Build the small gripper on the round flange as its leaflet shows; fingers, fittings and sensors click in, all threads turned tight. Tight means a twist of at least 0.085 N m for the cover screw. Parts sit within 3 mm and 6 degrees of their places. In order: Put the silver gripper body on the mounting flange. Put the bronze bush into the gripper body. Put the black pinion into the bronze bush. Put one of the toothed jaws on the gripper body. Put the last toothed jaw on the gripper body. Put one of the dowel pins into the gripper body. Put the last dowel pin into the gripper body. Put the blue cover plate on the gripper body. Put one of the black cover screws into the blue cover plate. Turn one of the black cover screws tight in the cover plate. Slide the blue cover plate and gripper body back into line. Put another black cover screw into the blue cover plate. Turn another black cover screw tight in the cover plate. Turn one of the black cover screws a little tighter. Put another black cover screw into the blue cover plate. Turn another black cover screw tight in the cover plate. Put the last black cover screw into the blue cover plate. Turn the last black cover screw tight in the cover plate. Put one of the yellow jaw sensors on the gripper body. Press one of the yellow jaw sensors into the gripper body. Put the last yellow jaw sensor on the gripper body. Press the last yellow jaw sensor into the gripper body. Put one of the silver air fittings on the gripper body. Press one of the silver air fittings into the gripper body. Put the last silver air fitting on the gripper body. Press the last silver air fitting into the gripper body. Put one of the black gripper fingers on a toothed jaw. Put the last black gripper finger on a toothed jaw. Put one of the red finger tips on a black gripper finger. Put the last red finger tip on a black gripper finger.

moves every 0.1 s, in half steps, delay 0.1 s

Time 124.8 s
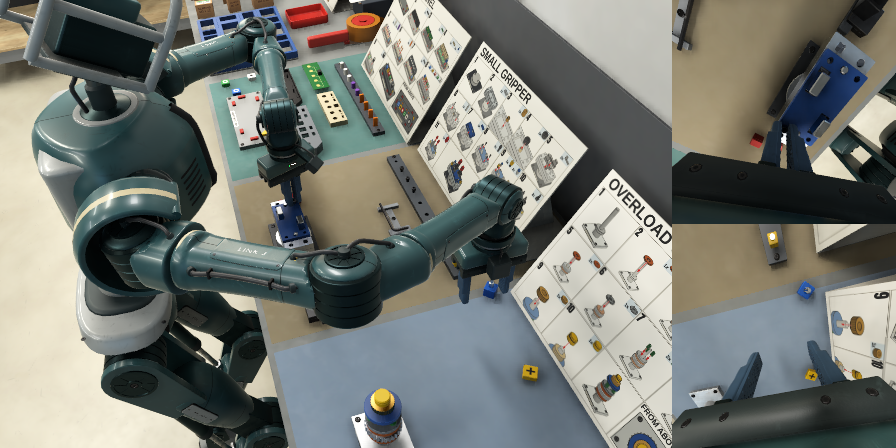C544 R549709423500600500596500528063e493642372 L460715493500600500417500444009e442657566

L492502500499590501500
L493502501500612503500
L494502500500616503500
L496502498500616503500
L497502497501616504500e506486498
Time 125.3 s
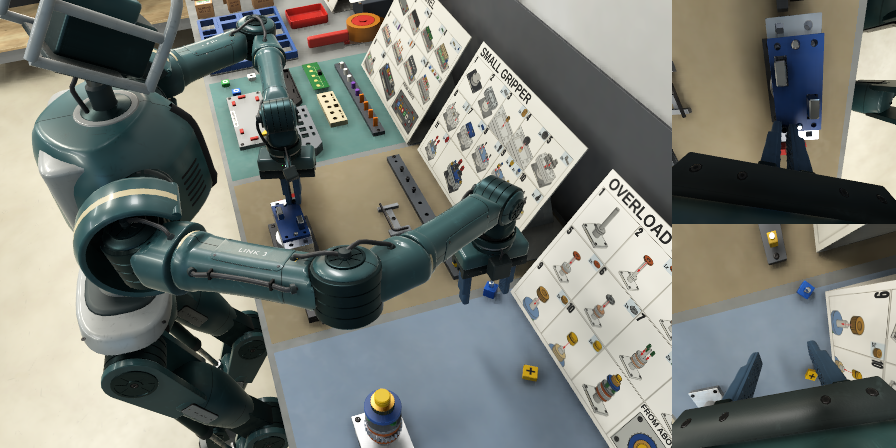C544 R549709423500600500596500528063e493642372 L460715493501600499403501522009e442656566

L499502496501618504500
L499502496500616503500
L499502493500618503500
L498502491500618503500
L499502490499616501500
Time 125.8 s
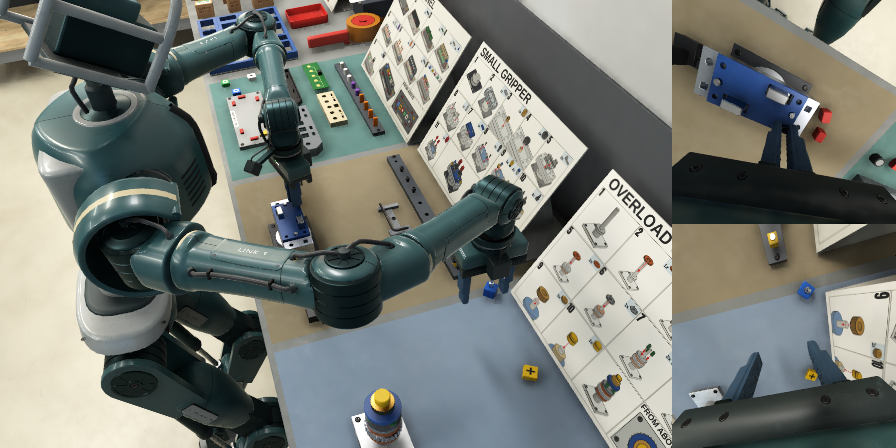C544 R549709423500600500596500528063e493642372 L461715493499600500470500596009e444653565

L498502489499616501500e507490493
L497502487499616501500e509486492
L495502486499616501500
L494502484497616503500
L492502485497610503500
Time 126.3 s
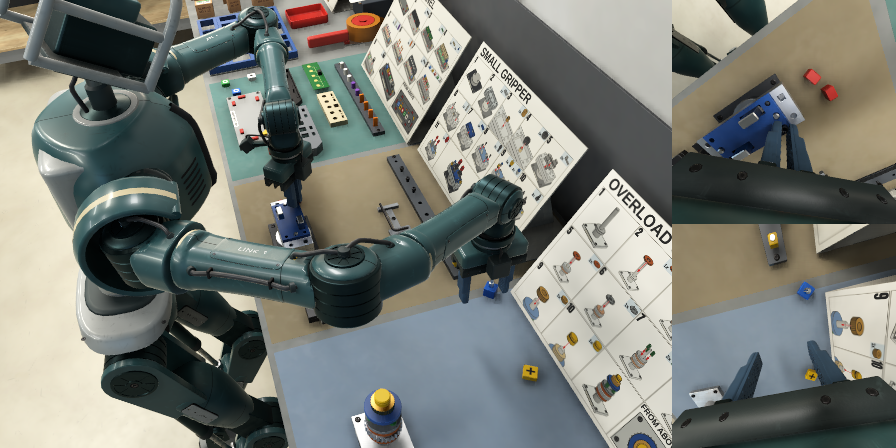C544 R549709423500600500596500528063e493642372 L460715492500600501566499575009e445650564

L492502485496572501500
L494502487496530501510
L494502487496508501504
hold
hold
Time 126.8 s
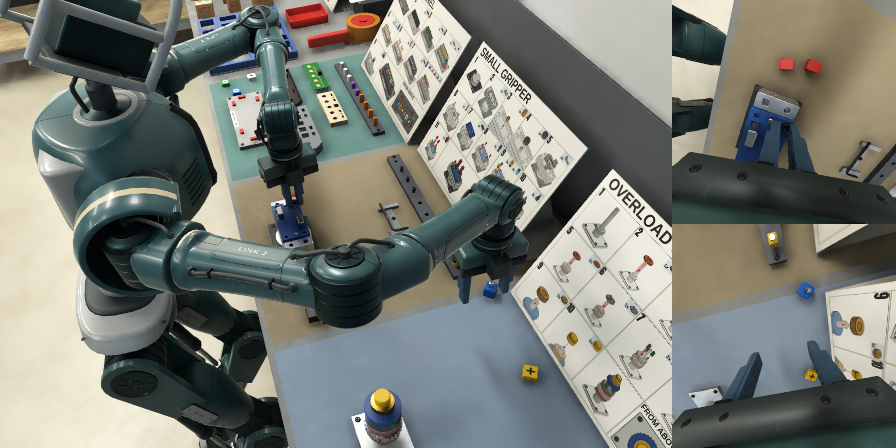C544 R549709423500600500596500528063e493642372 L460715491500600501591499542012e445650563

L493502493497494503500
L495500494497456503500
L496500496497414503500
L498500494497392500500
L499500493497388500500e499506501
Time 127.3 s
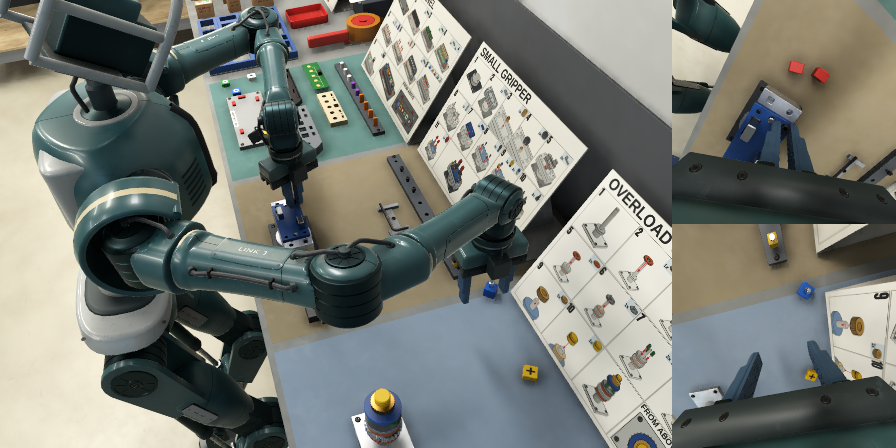C544 R549709423500600500596500528063e493642372 L460715492500600501574500568011e445651564

L497500500497386500500
L496500501497386500500
L496500501497386500500
L496500501497386500500e493508507
L496500504499388501500
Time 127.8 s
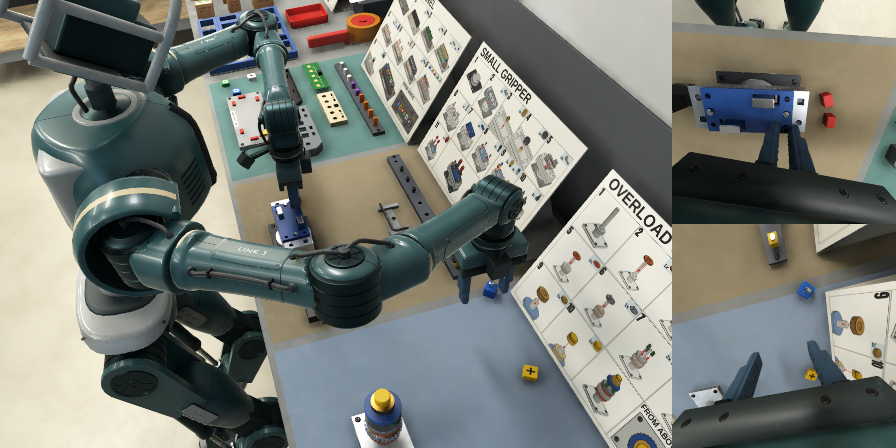C544 R549709423500600500596500528063e493642372 L460715492500600500469500595013e443653565

L496500504500388500500
L496502504500386500500
L494502502500386500500e496506504
L494500502500388500500
L491500502500388500500
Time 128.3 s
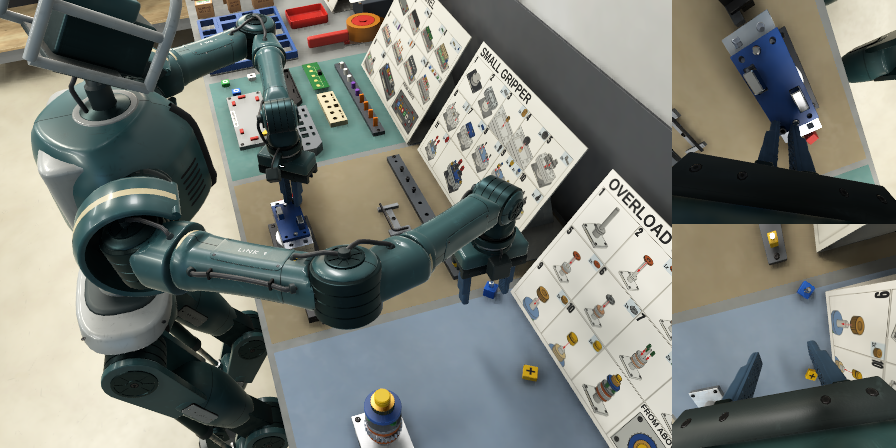C544 R549709423500600500596500528063e493642372 L460715493499600499403499522014e442655566

L490500498500386500500
L491500492500394500500
L494502487497432500500
hold
hold
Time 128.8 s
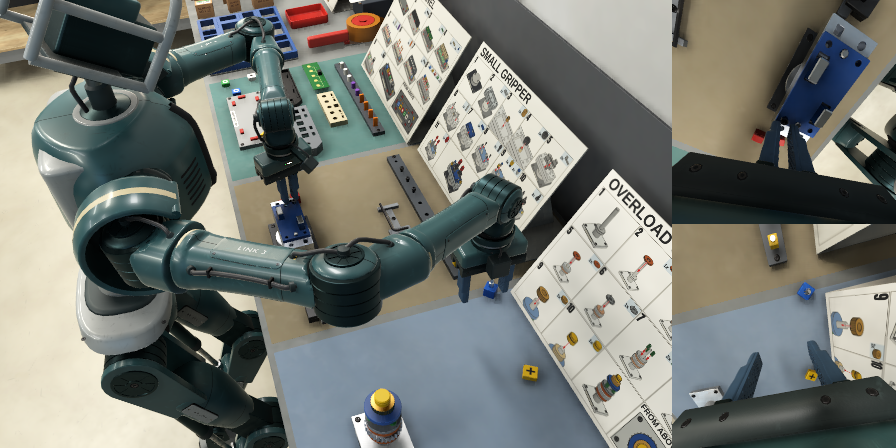C544 R548709424500600500596500528063e493642372 L457715495499600502417500444011e441658567

hold
L505502482493500498489
hold
hold
hold
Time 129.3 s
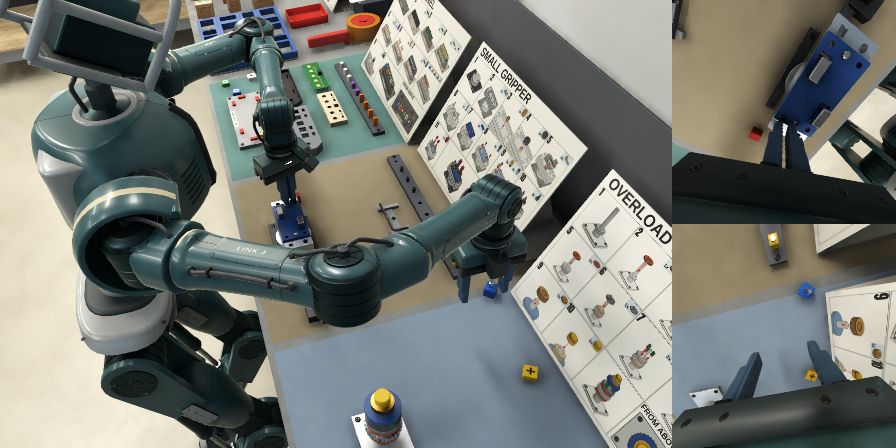C544 R548709423500600500596500528063e493642372 L456715494497600501417499445000e441658567

L517502483496522496500
L522502480495568497500
L525502477495604497500e513486491
L525502477492618497500
L526502472490622498500
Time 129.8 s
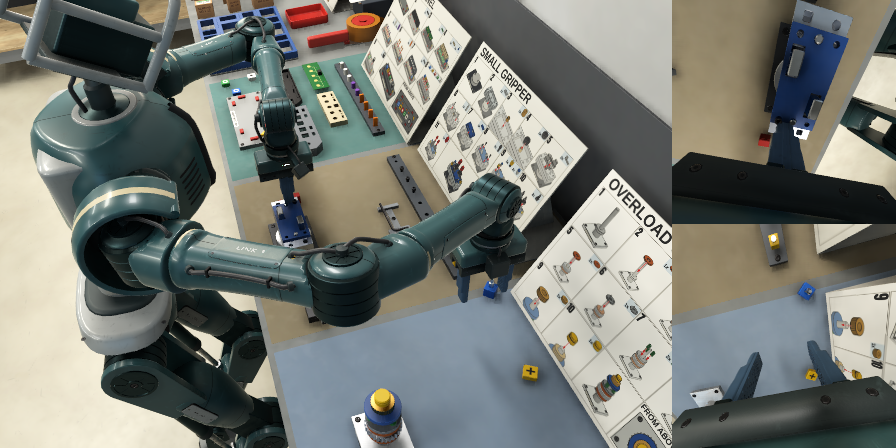C544 R548709424500600500596500528063e493642372 L457715495497600503402497482000e442656566

L522502467490624498500
L516502461489626499500
L509502459489626499500
L502504458489626502500e510496491
Re500506500 L495506459490626504500e509492492
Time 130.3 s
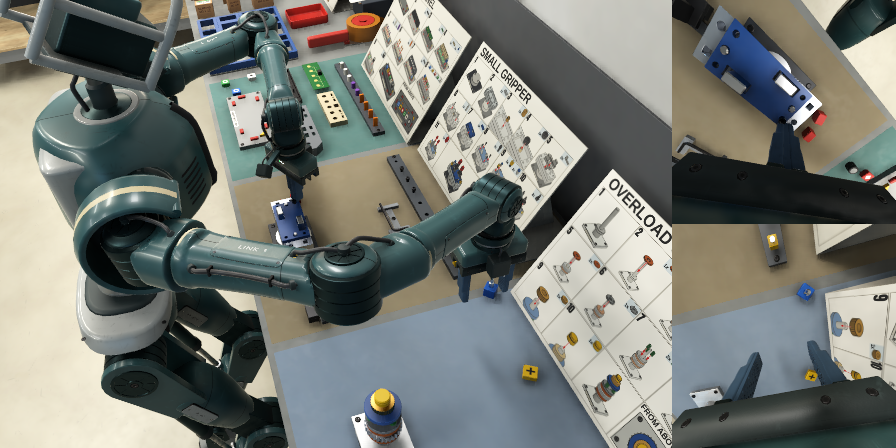C544 R549709424500600500596500528063e493642372 L463714495500600504447497585000e445653564

L488506471494626505500
L485506484497624505500
L486504491497602505500
L489504497498554504500
hold
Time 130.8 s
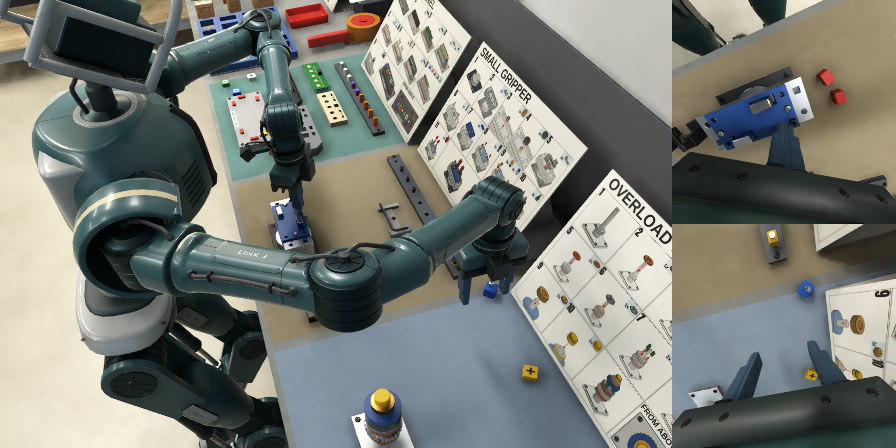C544 R549709423500600500596500527063e493643372 L462715489500600500542500591000e446651562

L493502501500504503500
hold
hold
L493502501500530503500
L492502500500560503500
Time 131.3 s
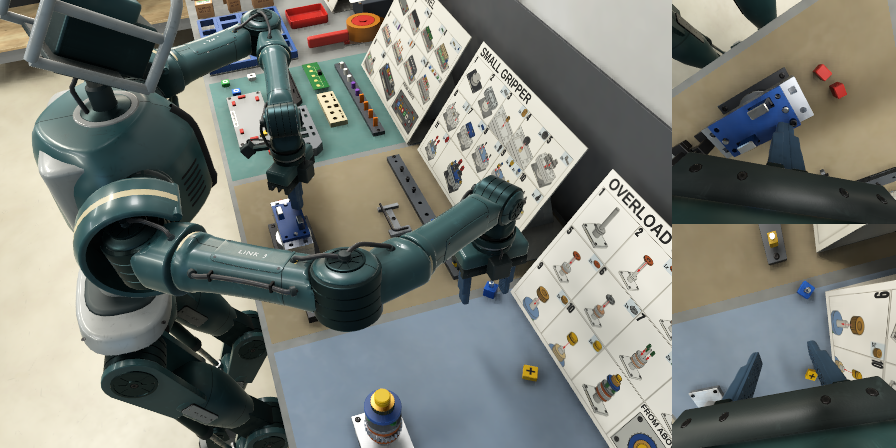C544 R549709423500600500596500528063e493643372 L462715489500600499546501589000e446652562

L492502500501572501500
L494502500501568501500
L497502500501544501500
L500500500500518500500
L500500500500504500500
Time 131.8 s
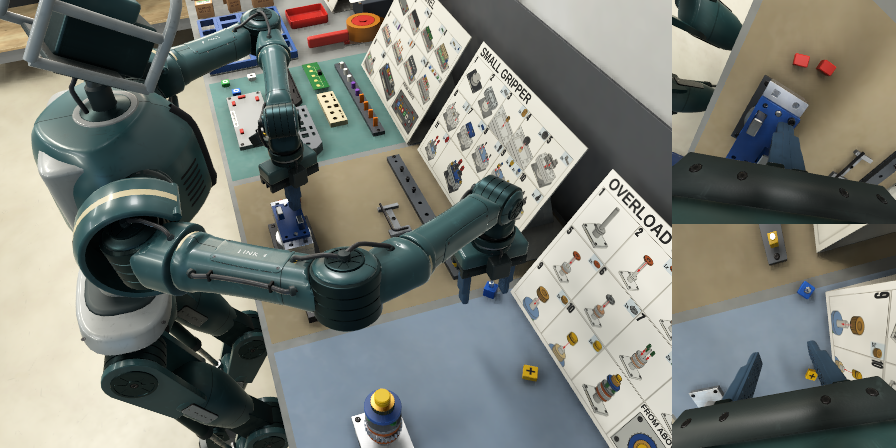C544 R549709423500600500596500528063e493643372 L461715489499600499583501556000e446651562

hold
L500500500500500500513
hold
hold
hold
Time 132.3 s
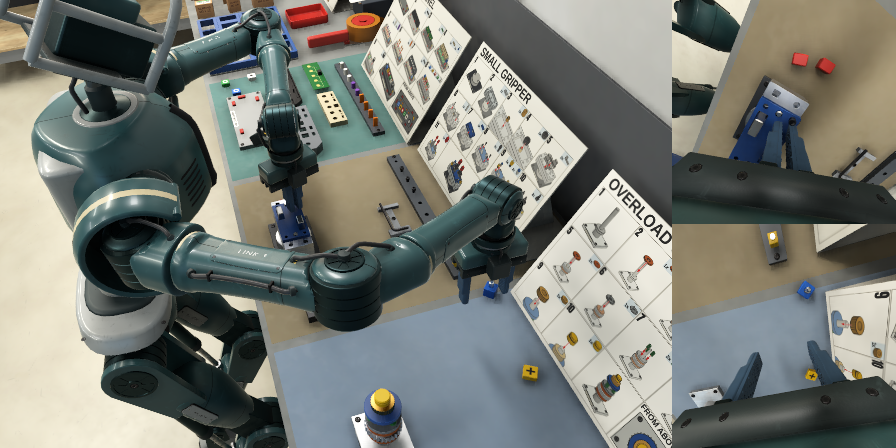C544 R549709423500600500596500528063e493643372 L461715488499600499583501555013e446651562

L501500501500492500500
L503500503500456500500
L501500504500416500500e497500503
L501500507501394501500
L498500507501390501500
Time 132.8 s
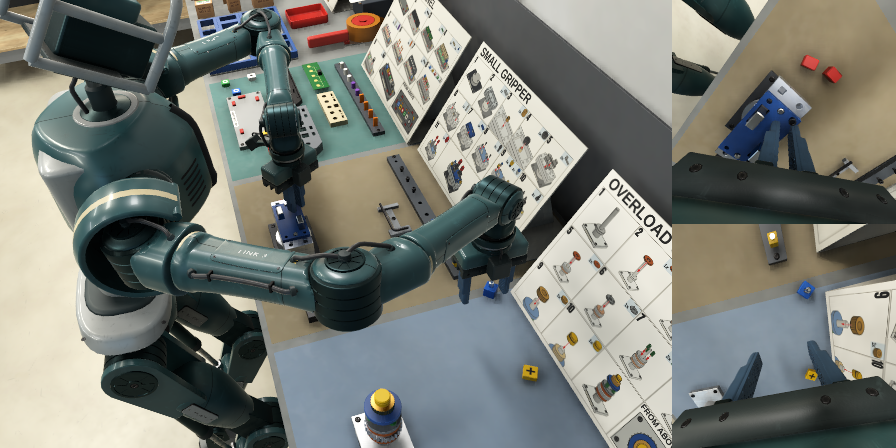C544 R549709423500600500596500528063e493643372 L462715489500600499555501584013e446651563

L494500508501388501500
L490500509500388503500
L485500508498390504500
L480502504500390506500e497502503
L476502503500390506500e497506503
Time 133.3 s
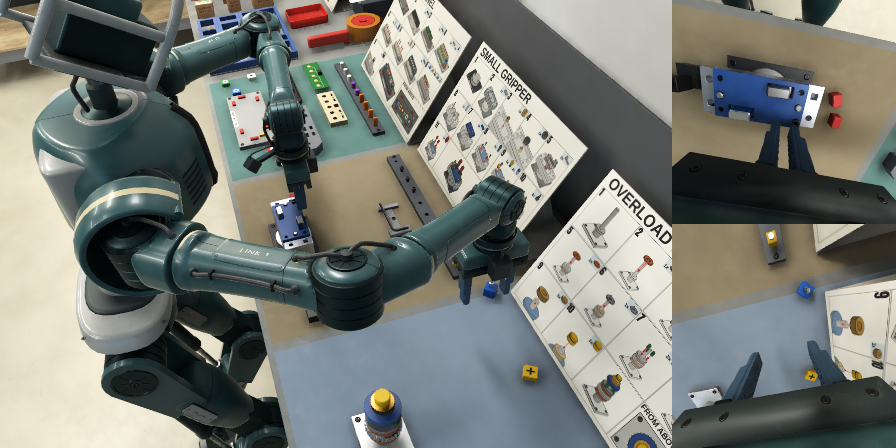C544 R549710423500600500596500528063e493643372 L464715491502600499459502591012e444653564

L472502498498398507488e497508503
L469504493498434507500
L474504486497474508500
L480504480495496507500
L481504479495508507500
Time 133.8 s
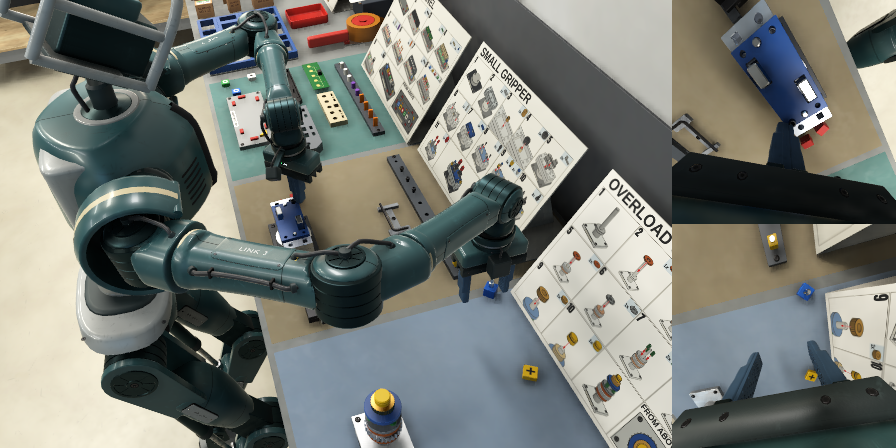C544 R549709424500600500596500528063e493643372 L463715494502600502414501552000e443653565

L483504478495546507500
L484504476495588507500
L484504476495610507500
L484504479497614508500
L484504482497614508500
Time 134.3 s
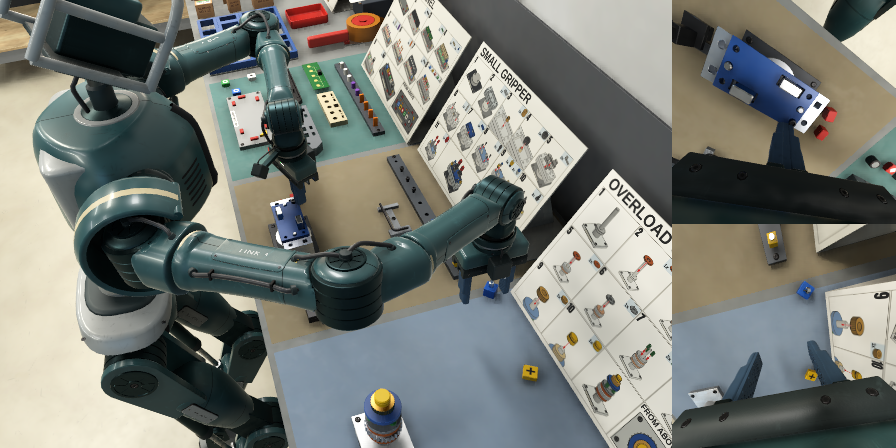C544 R549709423500600500596500528063e493643372 L463715492502600501460500592000e445653563

L485504486498606507500
L485504492497568505500
L489504497
hold
hold
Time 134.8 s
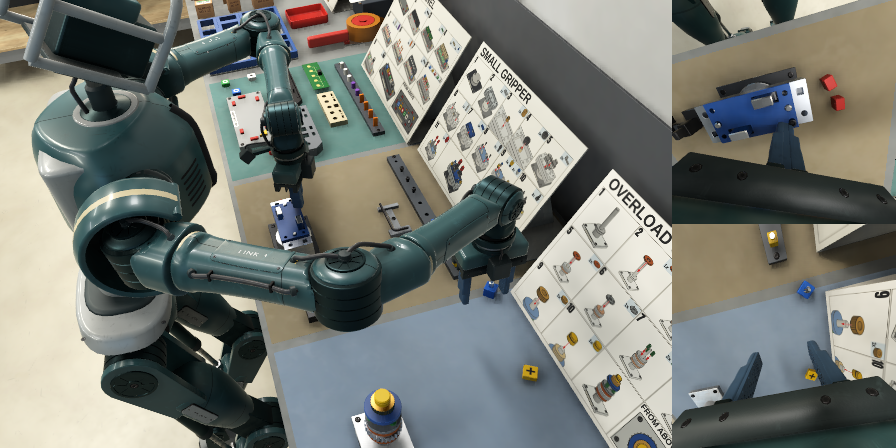C544 R549709423500600500596500528063e493643372 L463715490501600499520500598000e446652563

L490504498500530503500
L489504497500558503500e503490497
L489502497501570504500
L490502498501568504500
L493500498501544501500
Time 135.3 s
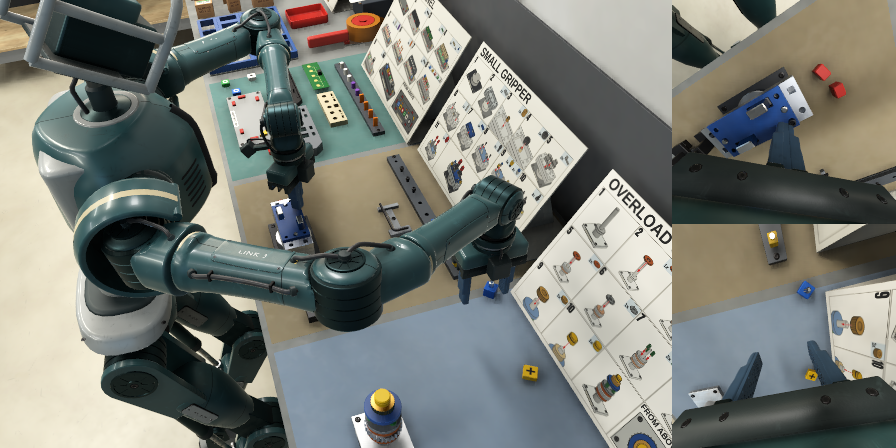C544 R549709423500600500596500528063e493643372 L462715489500600499555501583000e446651562

L494500500500518500500
hold
hold
L497500500500500503513
hold
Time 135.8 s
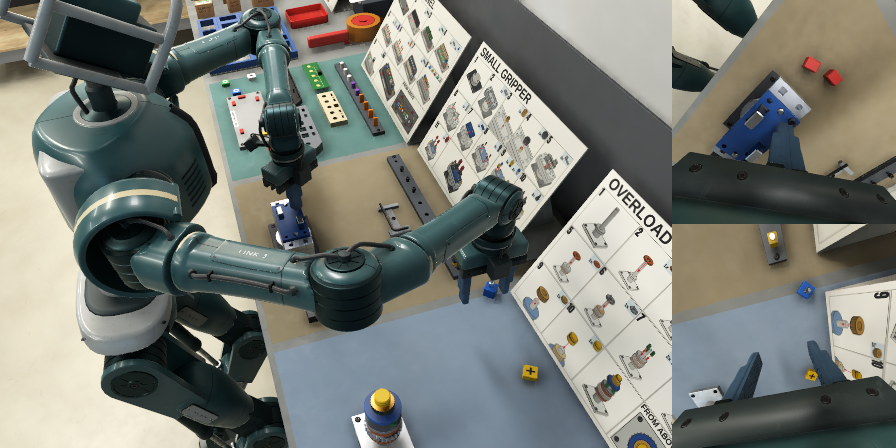C544 R549709423500600500596500528063e493643372 L461715489500600499566501575000e446651562

hold
hold
L498502504501492499500
L500500506503456500500
L500500508501416501500
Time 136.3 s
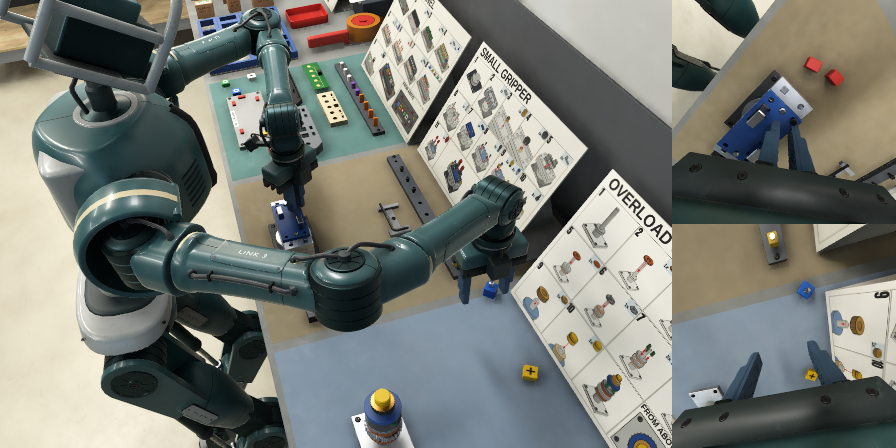C544 R549709423500600500596500528063e493643372 L461715489500600499562501579013e446651562

L497500508500394503500
L492500509501390501500
L487500509500390503500
L483502507500388503500
L478502506500388506500e496506504
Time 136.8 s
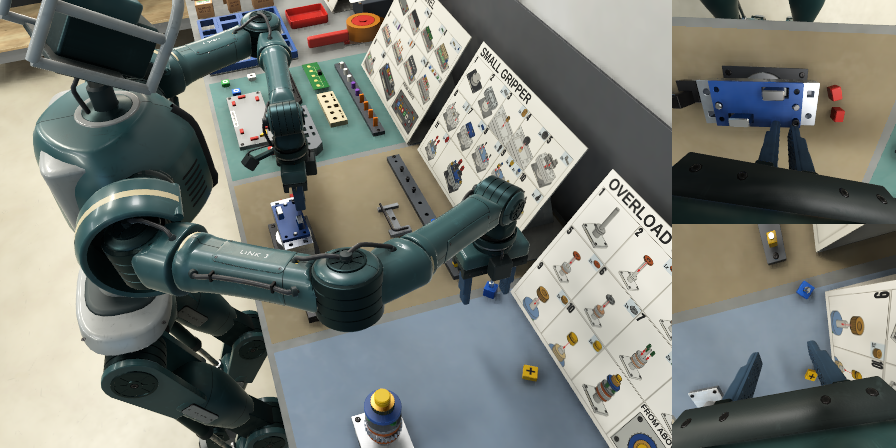C544 R549710423500600500596500528063e493643372 L464715490502600499482501598012e445653564

L473502503498390507500e496504504
L470502497497390508500e496510504
L468504491497398508488e499514501
L470506487497434508500e501510499
hold
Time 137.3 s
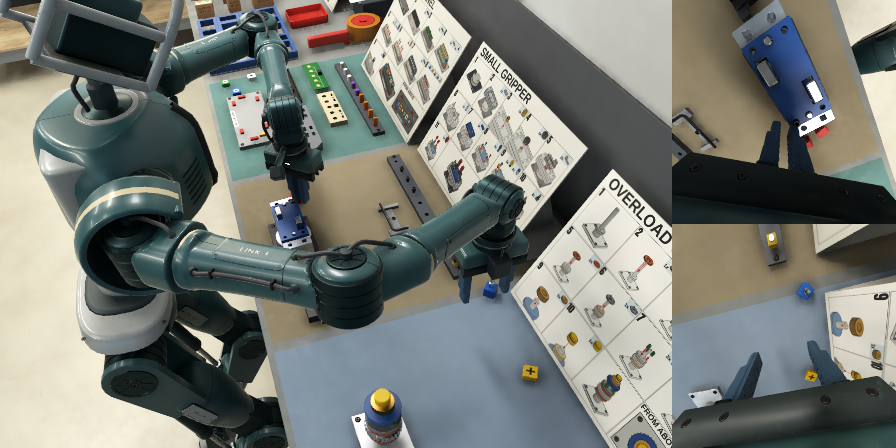C544 R549709424500600500596500528063e493643372 L463714495502600502406501533003e443654566

L486508475494496505500
L487508474494508505500
L489508472494546505500
L490508471493588507500
L490508471493610507500
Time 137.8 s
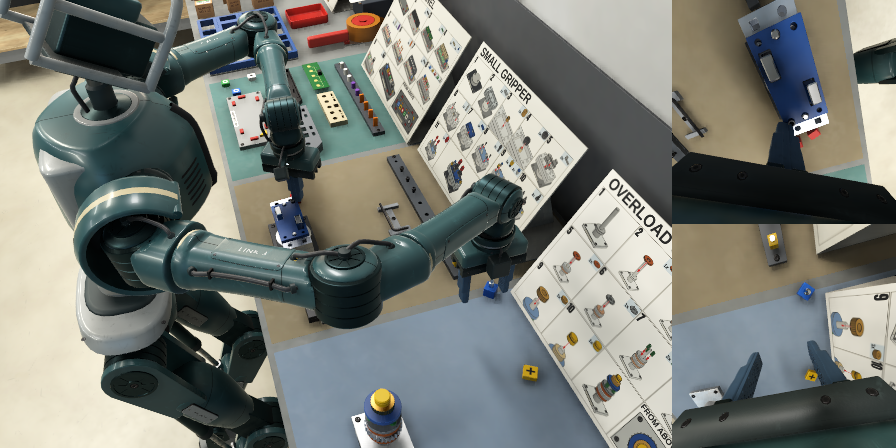C544 R549709424500600500596500528063e493643372 L462714494501600503412500547000e444653565

L489508472493614507500
L487508477494614505500
L487508479495606507500
L487508485497568505500
L486508491497528505500
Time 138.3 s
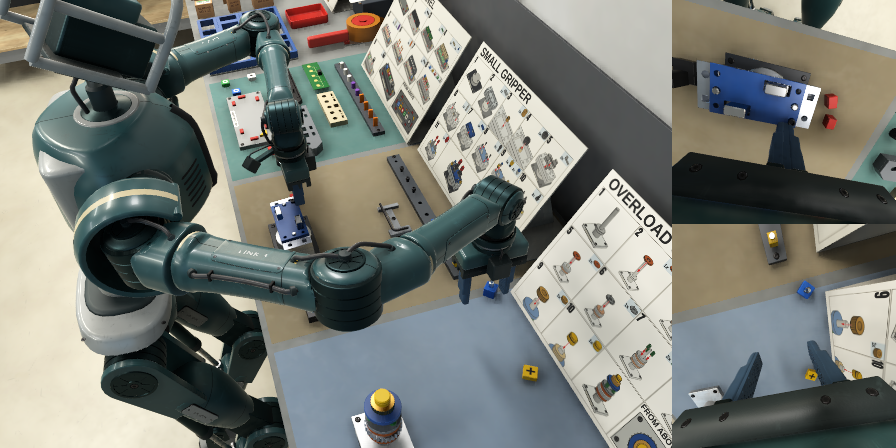C544 R549709423500600500596500528063e493643372 L463714491501600501488499599000e445652563

hold
hold
hold
hold
hold
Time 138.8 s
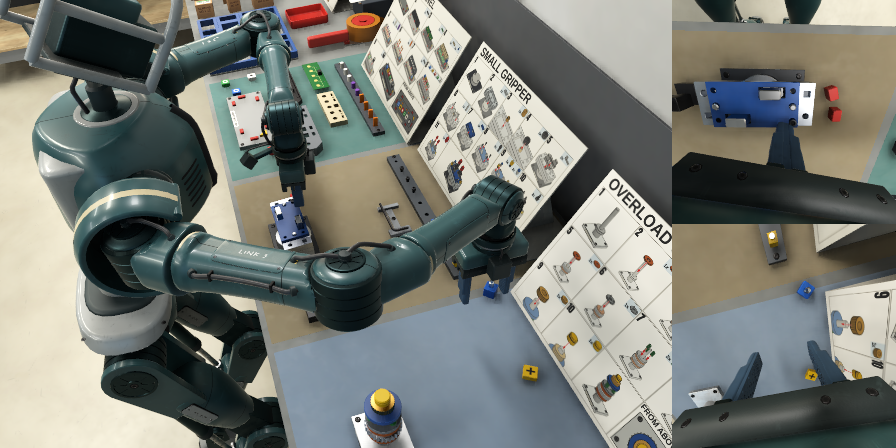C544 R549709423500600500596500528063e493643372 L463714490501600500494500600000e445653563

L487506498
hold
L487506498498504504500
L489506497498526504500e500498500
L488506495498554504500e501494499
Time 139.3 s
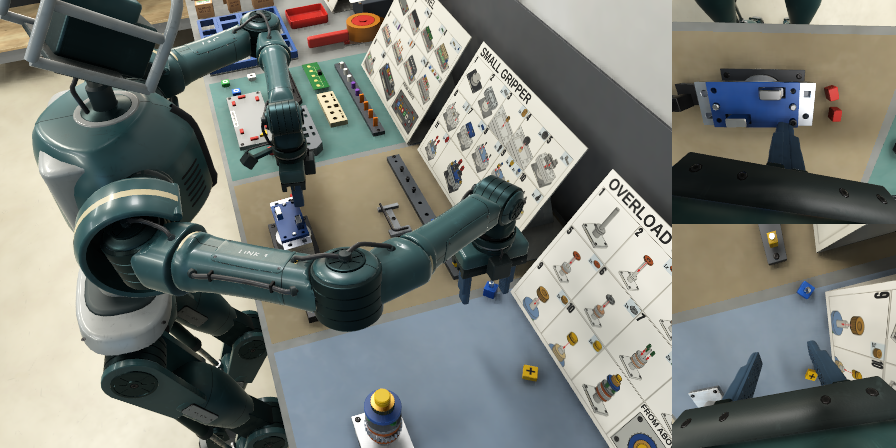C544 R549709423500600500596500528063e493643372 L463714490501600500496500600000e445652563

L488506495500570503500
L488506495500570503500
L490504498501546504500
hold
L492502500500504503500
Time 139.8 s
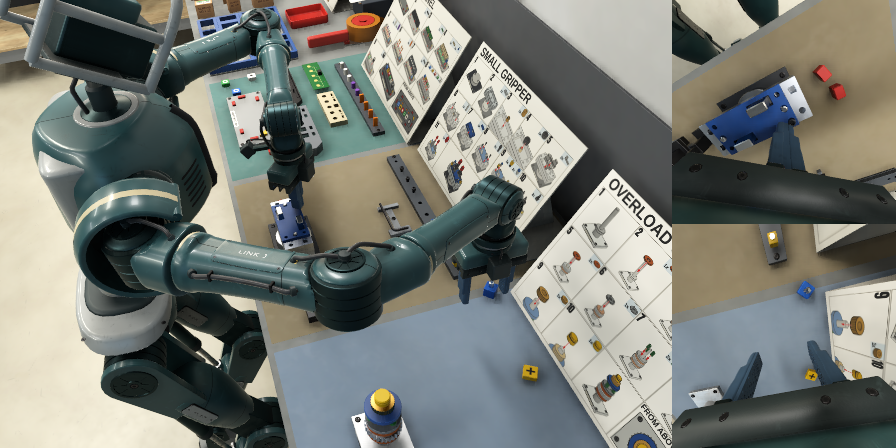C544 R549709423500600500596500528063e493643372 L462715489500600500544500590000e446651563

hold
L493502498500504503500
L493502498500526503500
L492502497500554503500
L492502497501568501500
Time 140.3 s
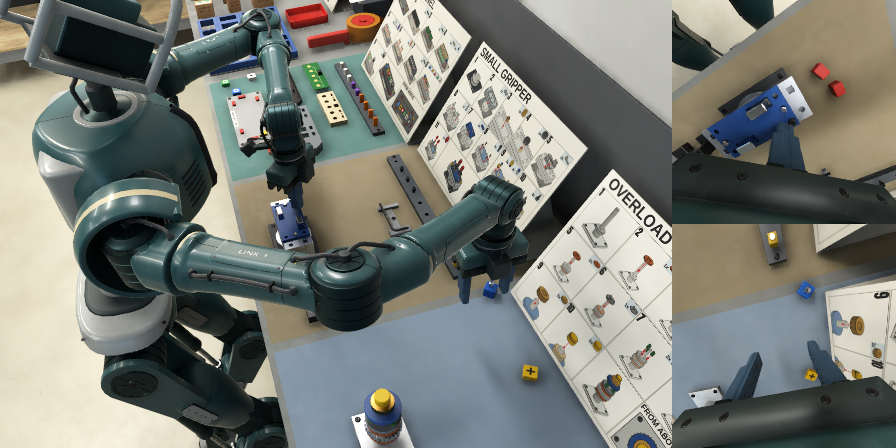C544 R549709423500600500596500528063e493643372 L462715489500600499551501586000e446651563

L493500498501570501500
L496500498500546503500
L499500499499518501500
hold
L500500500
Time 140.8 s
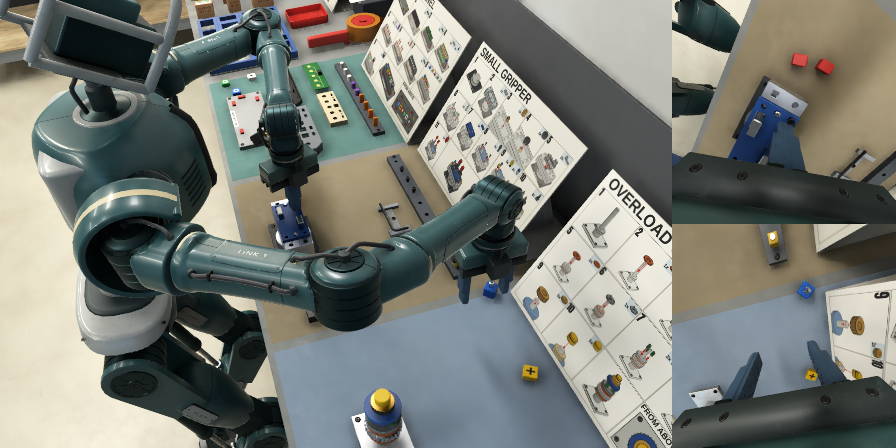C544 R549709423500600500596500528063e493643372 L461715489499600499583501555000e446651562

L500500500500500500513
hold
hold
hold
L501500501500494500500
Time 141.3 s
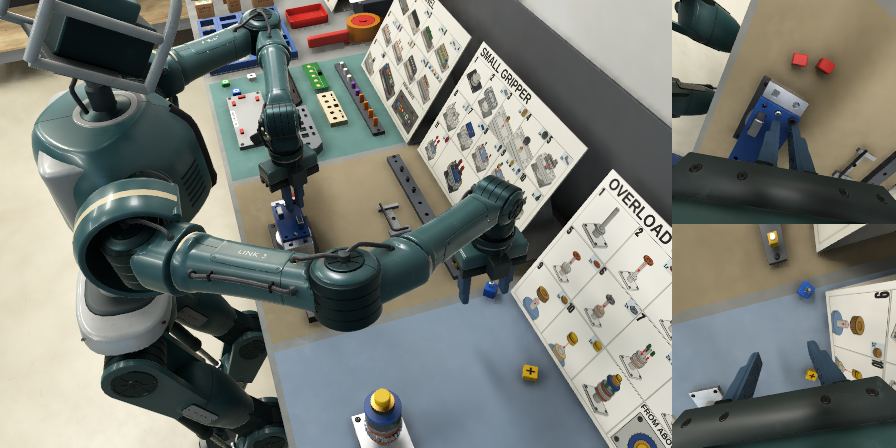C544 R549709423500600500596500528063e493643372 L461715489499600499583501555013e446651562

L503500503500456500500
L502500506500412500500e497502500
L501500507500386500500
L498500507501380501500
L494500508501380501500
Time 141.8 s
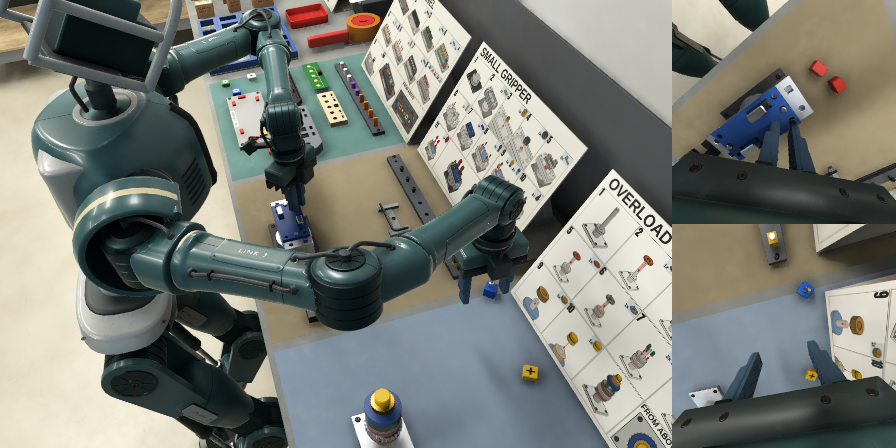C544 R549709423500600500596500528063e493643372 L463715489501600498534501594013e446652563

L488502508500380503500e496502504
L483502507498378504500e493504507
L478502506500384506488
L474502501500424506500
L475502493498470507500
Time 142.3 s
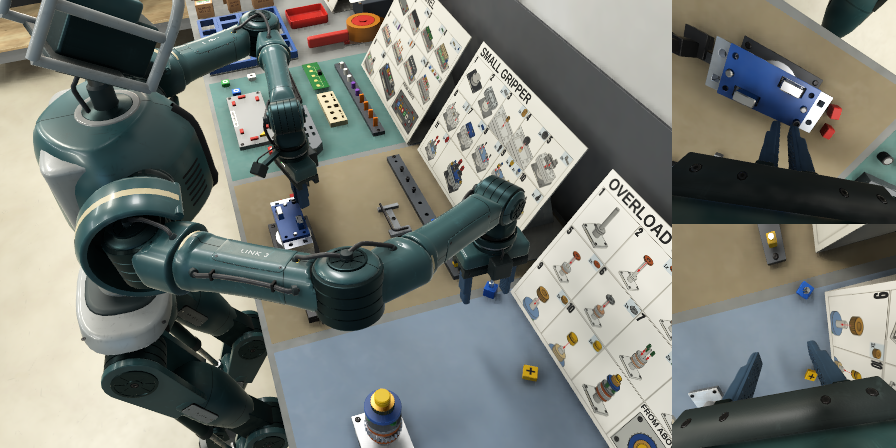C544 R549709423500600500596500528063e494643372 L464715492502600500442501581011e444653564

L480504486
L481504482497504508500
L481504482495536507500
L481504482497568505500
L481504485498558507500
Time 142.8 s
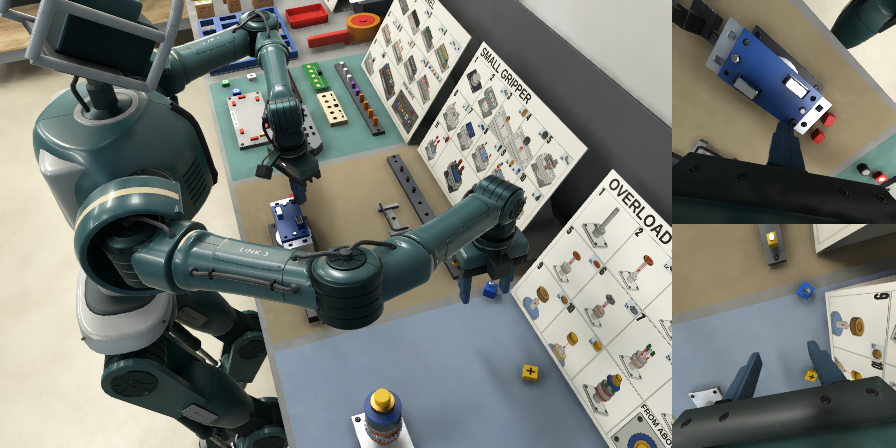C544 R549710423500600500596500528063e493643372 L464715492502600501444501583000e444653564

hold
hold
L482504492497502505500
hold
hold
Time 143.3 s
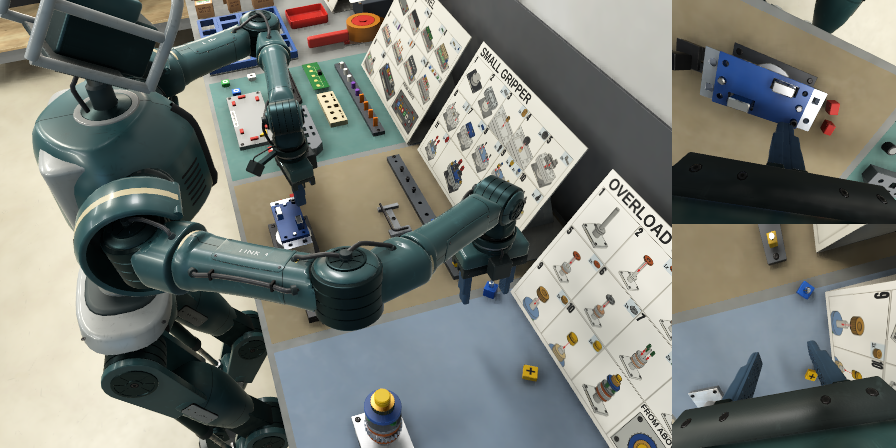C544 R549709423500600500596500528063e493643372 L464715491502600500460500592000e445653564

hold
hold
hold
hold
hold
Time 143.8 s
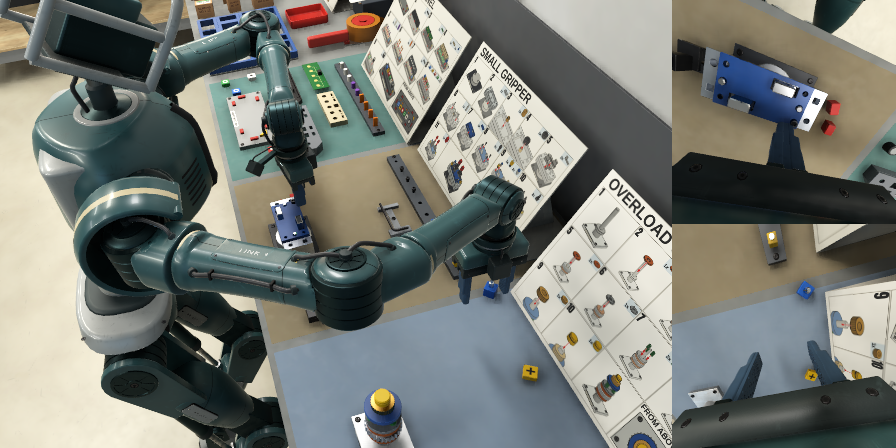C544 R549709423500600500596500528063e493643372 L464715491502600500460501592000e445653564

L482504492498530507500
L482504492498558507500
L484504491500572506500
L485504492500568506500
L486504496500544506500
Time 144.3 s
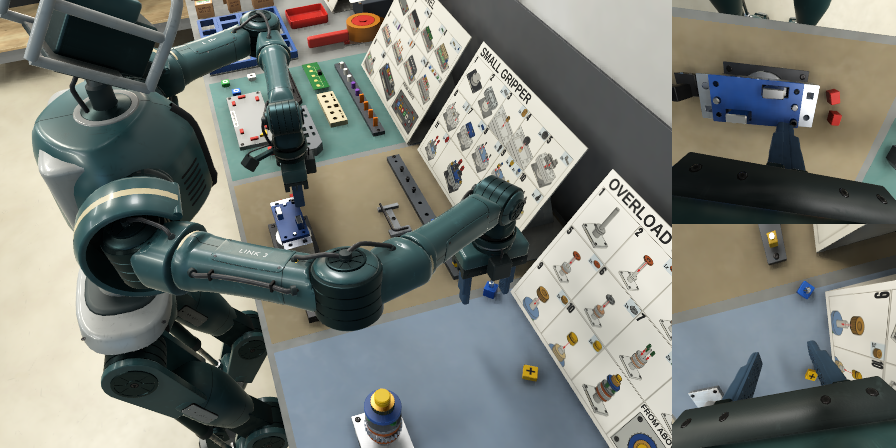C544 R549709423500600500596500528063e493643372 L463715490501600500491500600000e445652563

L489504499498518504500
L489504499
hold
L489504499501506504500
L489504499501530504500
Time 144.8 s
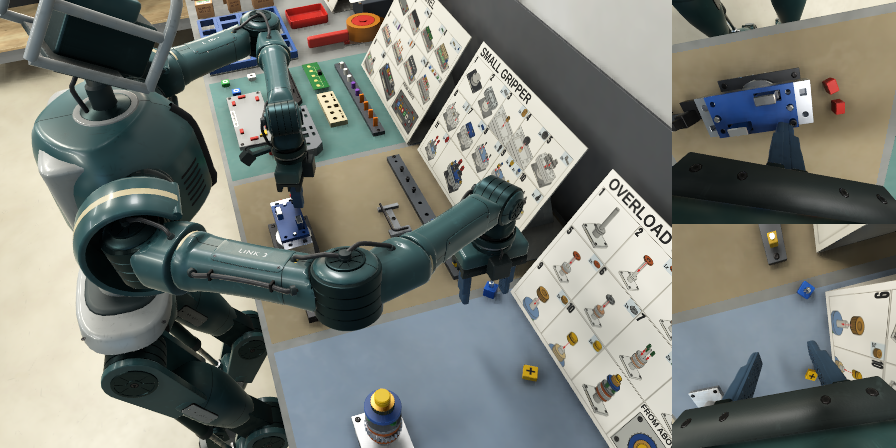C544 R549709423500600500596500528063e493643372 L463715490501600499511501599000e446652563

L489504497501556504500
L489504497500570503500e503490497
L490502498500568503500
L492500500500542503500
L494500500500516503500
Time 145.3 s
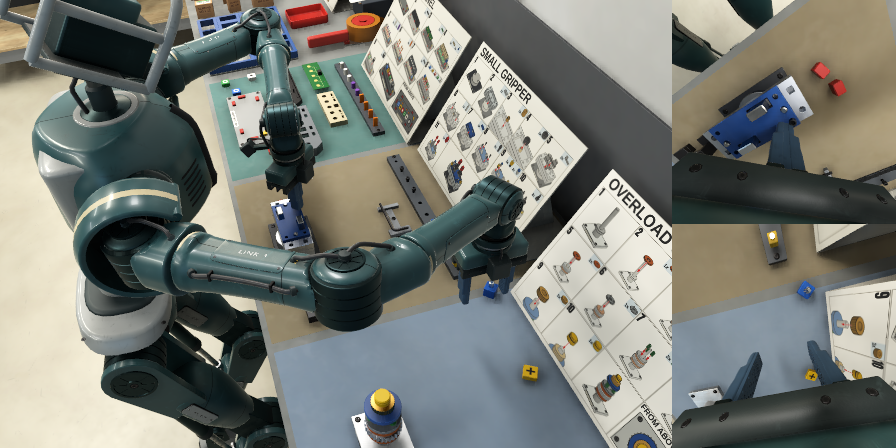C544 R549709423500600500596500528063e493643372 L462715489500600499553501585000e446651563

L496500501501504501500
hold
L496500501501500501513
hold
hold
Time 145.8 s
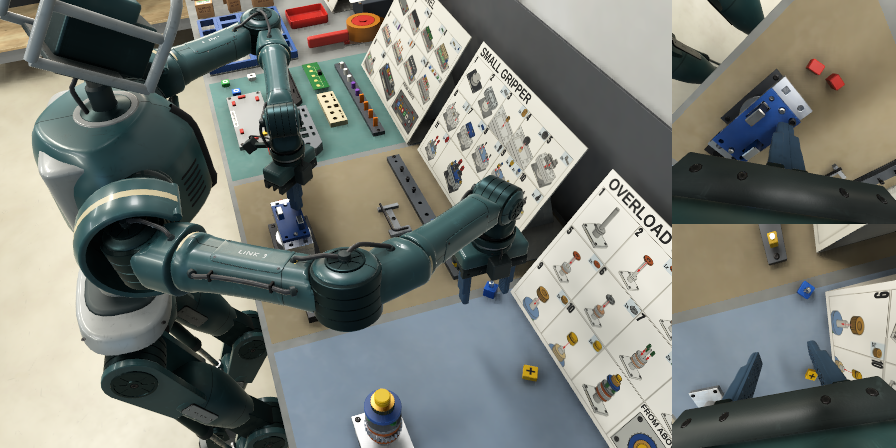C544 R549709423500600500596500528063e493643372 L461715489500600499559501581002e446651562

hold
L498500507501494501500
L498500507501456501500
L498502510501416501500
L497502511501394501500
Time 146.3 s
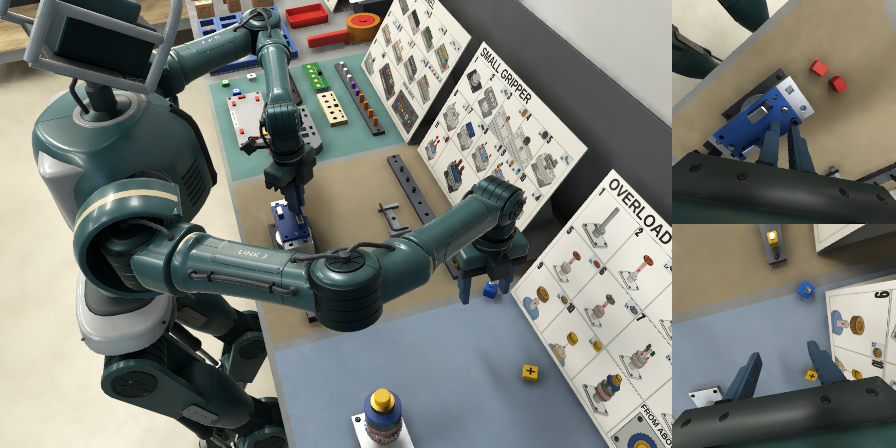C544 R549709423500600500596500528063e493643372 L462715489500600499541501591013e446652563

L491502511503390503500
L485502510501388504500
L481502509500390506500
L476502506500390506500e494508505
L472502501498390507500e496504504
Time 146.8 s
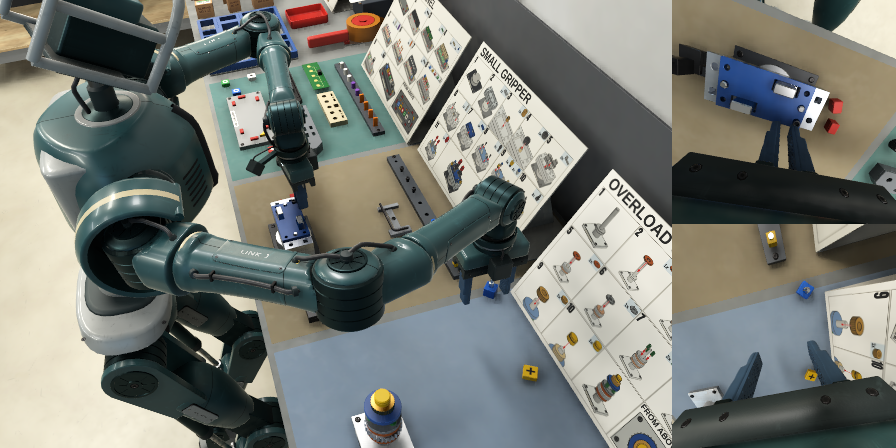C544 R549710423500600500596500528063e493643372 L464715492502600500446502584012e444654564

L469504495498390507500
L468506488495398507488
L470506484495434507500
hold
L485508474493496507500
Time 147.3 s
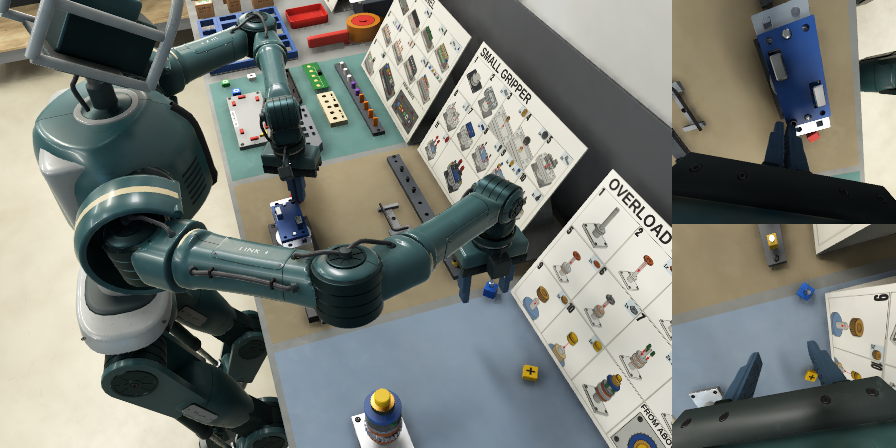C544 R549709424500600500596500528063e493643372 L462714495502600503402502520000e443654566

L486508472493508507500
L488508471493546507500
L490508471493588507500
L490508471493610507500
L489508472493614507500
